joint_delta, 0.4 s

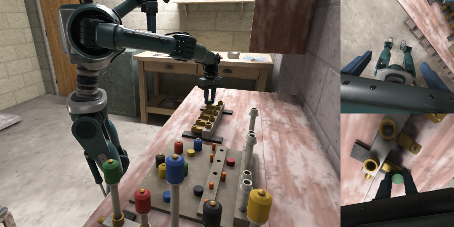R joints 81 20 -101 67 -92 73 -50, 550 -115 56, 1 0 -100, -99 -15 -1, 25. L joints 120 28 -81 115 -56 98 -88, 299 60 390, 0 0 -100, 0 -100 0, 110. Torso joints 483. Base. Camera 96 -1094 458, 23 89 -40, 97 -25 0

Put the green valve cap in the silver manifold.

R499499499498502504499515 L500499500497501501499500 T499 B500500500
